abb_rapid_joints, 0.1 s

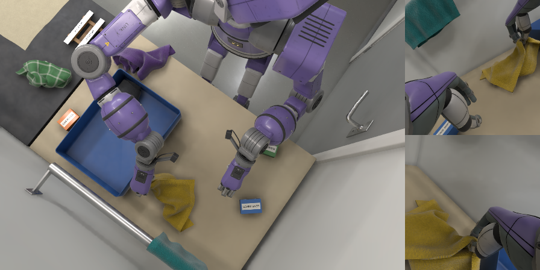R joints 98 30 -105 93 33 -56 83, 578 -64 79, 9 1 -100, 99 9 9, 0, tips 13 44 122, 19 59 126, 3 58 126, -12 51 122. L joints 17 19 -12 128 4 -75 24, 444 170 81, 18 -4 -98, -98 -2 -18, 29, tips 15 -26 124, 21 -69 125, 4 -71 125, -12 -71 121. Torso joints 482. Base. Camera 498 108 1302, -13 -7 -99, -44 90 0
T_ROB_R: MoveAbsJ [97.7,29.9,-105.1,92.7,33.1,-55.9,82.7], vmax, fine, tool0;
T_ROB_R: g_MoveTo 0.0;
T_ROB_R: Set_thumb [13.5,44.5,121.8];
T_ROB_R: Set_index [18.6,58.7,125.9];
T_ROB_R: Set_middle [3.4,57.8,125.8];
T_ROB_R: Set_ring [-12.4,51.1,122.0];
T_ROB_L: MoveAbsJ [16.9,19.4,-12.0,128.1,4.1,-75.4,23.6], vmax, fine, tool0;
T_ROB_L: g_MoveTo 28.8;
T_ROB_L: Set_thumb [15.3,-26.3,123.7];
T_ROB_L: Set_index [21.0,-69.2,124.8];
T_ROB_L: Set_middle [4.2,-71.0,125.0];
T_ROB_L: Set_ring [-12.3,-71.5,121.2];
Set_torso [482.4];
Set_base [0.0,0.0,0.0];

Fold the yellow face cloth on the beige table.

T_ROB_R: MoveAbsJ [97.7,29.9,-105.1,92.6,33.1,-55.9,82.6], vmax, fine, tool0;
T_ROB_R: Set_thumb [18.8,66.7,110.6];
T_ROB_R: Set_index [19.6,39.3,117.9];
T_ROB_R: Set_middle [4.4,47.6,121.0];
T_ROB_R: Set_ring [-12.4,51.0,122.0];
T_ROB_L: MoveAbsJ [20.7,14.8,-15.7,124.0,0.8,-77.3,25.0], vmax, fine, tool0;
T_ROB_L: g_MoveTo 33.0;
T_ROB_L: Set_thumb [14.9,-22.8,124.6];
T_ROB_L: Set_index [21.0,-71.2,125.0];
T_ROB_L: Set_middle [4.2,-71.1,125.1];
T_ROB_L: Set_ring [-12.3,-71.4,121.2];
Set_base [-0.1,-0.1,0.0];
